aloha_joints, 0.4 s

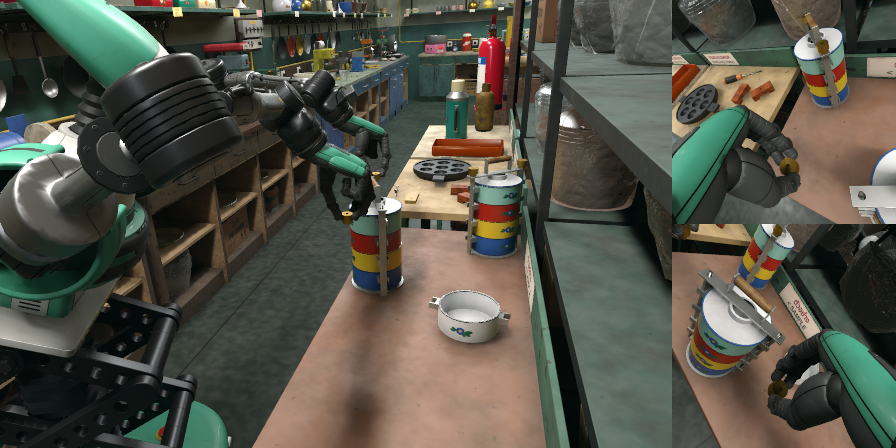R joints 147 34 -106 118 80 -72 80, 536 -18 203, 0 0 -100, 99 12 0, 13, tips 16 32 124, 24 59 125, 5 60 125, -10 43 55, -22 42 50. L joints -30 124 61 109 76 -66 82, 637 216 201, 8 -19 -98, -93 -37 0, 13, tips 15 -30 124, 24 -57 126, 6 -59 125, -10 -43 56, -22 -42 51. Torso joints 66. Base. Camera 433 -803 507, 10 92 -38, 99 -13 -6
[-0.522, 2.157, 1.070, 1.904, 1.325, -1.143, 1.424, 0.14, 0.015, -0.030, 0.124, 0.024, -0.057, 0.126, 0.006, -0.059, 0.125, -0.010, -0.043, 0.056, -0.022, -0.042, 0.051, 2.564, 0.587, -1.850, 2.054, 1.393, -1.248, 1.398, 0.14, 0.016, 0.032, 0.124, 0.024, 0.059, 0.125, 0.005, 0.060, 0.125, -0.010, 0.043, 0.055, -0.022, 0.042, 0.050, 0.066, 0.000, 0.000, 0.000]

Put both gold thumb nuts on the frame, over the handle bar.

[-0.459, 2.360, 1.133, 1.913, 1.399, -1.357, 1.745, 0.00, 0.016, -0.045, 0.120, 0.022, -0.048, 0.123, 0.006, -0.052, 0.122, -0.011, -0.042, 0.056, -0.022, -0.042, 0.051, 2.466, 0.519, -1.762, 1.719, 1.586, -1.068, 0.733, 0.00, 0.016, 0.047, 0.119, 0.023, 0.053, 0.123, 0.005, 0.051, 0.121, -0.010, 0.043, 0.055, -0.021, 0.041, 0.051, 0.066, 0.000, 0.000, 0.000]
